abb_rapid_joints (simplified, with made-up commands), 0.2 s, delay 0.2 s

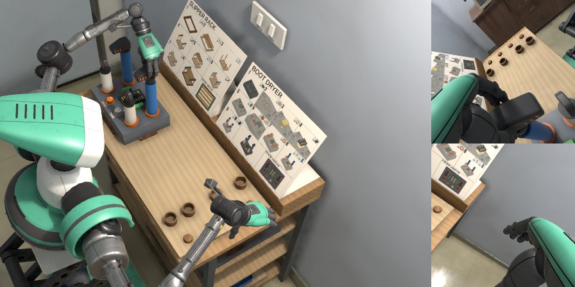R joints 57 105 -21 115 100 -74 20, 431 -412 1105, 0 0 -100, 100 0 0, 96, tips 15 -12 123, 21 106 124, 4 106 125, -13 107 122, -28 104 102. L joints 112 63 -79 76 126 -100 -67, 503 325 1080, 0 1 -100, 1 100 1, 32, tips 15 -21 124, 24 -68 125, 6 -68 125, -10 -43 56, -22 -42 51. Torso joints 202. Base. Camera -104 -943 2378, 38 51 -77, 84 -54 5
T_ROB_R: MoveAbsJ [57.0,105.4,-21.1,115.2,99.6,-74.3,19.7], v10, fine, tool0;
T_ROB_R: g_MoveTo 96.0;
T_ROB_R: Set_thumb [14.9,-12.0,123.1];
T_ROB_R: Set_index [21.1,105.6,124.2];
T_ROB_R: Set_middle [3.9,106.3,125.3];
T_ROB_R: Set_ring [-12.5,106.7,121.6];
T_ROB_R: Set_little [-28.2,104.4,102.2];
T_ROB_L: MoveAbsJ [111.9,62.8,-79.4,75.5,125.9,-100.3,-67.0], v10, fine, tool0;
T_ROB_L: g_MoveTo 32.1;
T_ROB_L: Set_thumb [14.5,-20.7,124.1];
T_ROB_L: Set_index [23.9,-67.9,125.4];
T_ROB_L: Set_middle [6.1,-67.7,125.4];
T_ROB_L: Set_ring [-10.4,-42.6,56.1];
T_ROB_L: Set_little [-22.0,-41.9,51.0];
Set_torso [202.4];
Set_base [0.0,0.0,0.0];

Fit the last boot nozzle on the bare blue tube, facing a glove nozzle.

T_ROB_R: MoveAbsJ [57.1,105.5,-21.2,115.2,99.6,-74.2,19.6], v10, fine, tool0;
T_ROB_L: MoveAbsJ [109.4,64.0,-79.5,77.2,125.7,-98.2,-68.4], v60, fine, tool0;
T_ROB_L: g_MoveTo 17.3;
T_ROB_L: Set_thumb [17.9,-50.4,115.2];
T_ROB_L: Set_index [21.9,-52.1,120.7];
T_ROB_L: Set_middle [5.2,-52.8,119.5];
T_ROB_L: Set_ring [-10.6,-42.8,55.7];
T_ROB_L: Set_little [-21.3,-41.1,50.9];
Set_base [-0.1,0.0,0.0];
